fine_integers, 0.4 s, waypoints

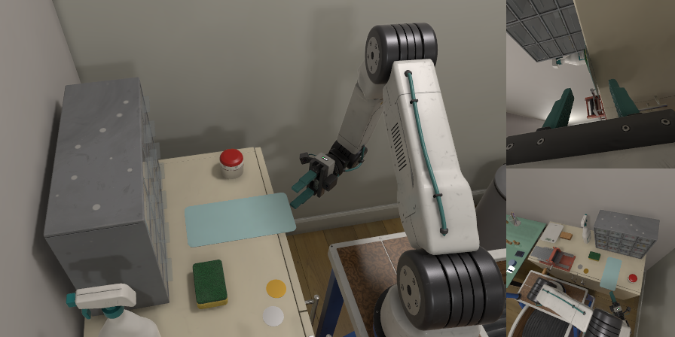R 373 -429 6, 82 58 0, 0 0 -100, 55. Camera 615 264 903, -12 -66 -74, -98 19 0
37286,-42929,627,-14367,7460,-7477,5532

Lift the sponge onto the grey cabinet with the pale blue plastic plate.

40421,-42004,159,-14394,7566,-7514,4510
